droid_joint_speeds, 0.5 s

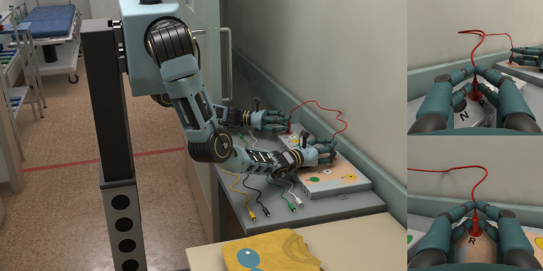R joints 12 10 -39 60 47 30 63, 588 -88 74, 96 27 0, 27 -96 1, 0, tips 19 -7 131, 19 8 132, -19 12 131, -19 -11 131. L joints -2 -4 14 69 107 -52 -33, 528 154 72, 82 -57 0, -57 -82 -3, 0, tips 18 7 132, 19 -8 132, -19 -11 131, -19 12 131. Torso joints 847. Base. Camera -62 -1286 750, 17 89 -42, 98 -21 -5

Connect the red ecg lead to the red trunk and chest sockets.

[0.05, -0.02, -0.05, -0.12, -0.03, 0.06, 0.07, 1.00, 0.000, 0.004, -0.004, 0.000, -0.005, -0.008, 0.000, -0.007, -0.009, 0.000, 0.005, -0.007, 0.05, 0.00, 0.02, -0.11, 0.03, -0.03, -0.07, 1.00, 0.000, -0.004, -0.005, 0.000, 0.006, -0.008, 0.000, 0.006, -0.009, 0.000, -0.005, -0.007, -0.001, 0.000, 0.000, 0.000]
